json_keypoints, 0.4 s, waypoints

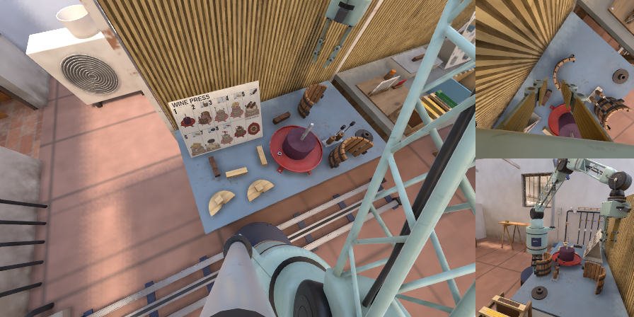R 828 484 1056, 0 0 -100, 10 -100 0, 40. Base. Head 45 66. Camera 23 252 1549, 29 29 -91, 70 -71 0
{"arm": {"points": [828.4, 484.2, 1176.1, 825.4, 513.8, 1056.0, 831.4, 453.9, 1056.2]}, "base": [0.0, 0.0, 0.000], "head": [0.779, 1.149]}

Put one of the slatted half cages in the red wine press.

{"arm": {"points": [828.4, 484.1, 1079.1, 825.4, 514.1, 959.0, 831.5, 453.6, 959.2]}, "base": [0.1, 0.0, 0.000]}
